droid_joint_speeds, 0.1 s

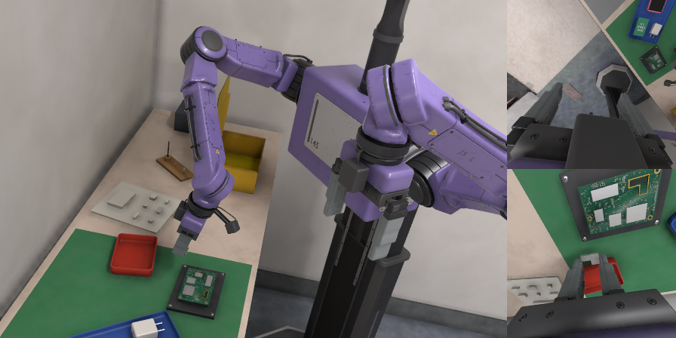R joints 110 12 50 104 69 72 -71, 463 -64 79, 20 -18 -96, 65 76 -1, 27. L joints 155 65 56 91 49 156 137, 428 403 475, 0 0 -100, 0 -100 0, 94. Torso joints 805. Base. Camera 922 831 918, -49 -70 -51, -86 49 15

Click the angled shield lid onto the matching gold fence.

[-0.26, -0.84, 0.05, -0.67, -0.04, 0.24, 0.08, 1.00, 0.00, 0.00, 0.00, 0.00, 0.00, 0.00, 0.00, 0.00, 0.000, 0.000, 0.000, 0.00]
